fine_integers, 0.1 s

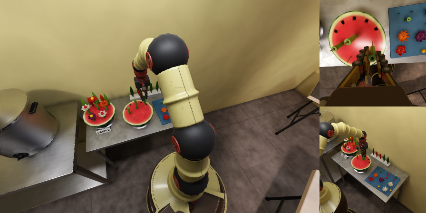R 601 -139 257, 1 0 -100, -34 -94 -1, 14. Camera 37 145 982, 47 -36 -80, -60 -80 0
60052,-13894,25657,-30890,5481,-74,1443

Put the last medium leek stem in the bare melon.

60025,-13922,22898,-30853,5478,-276,0
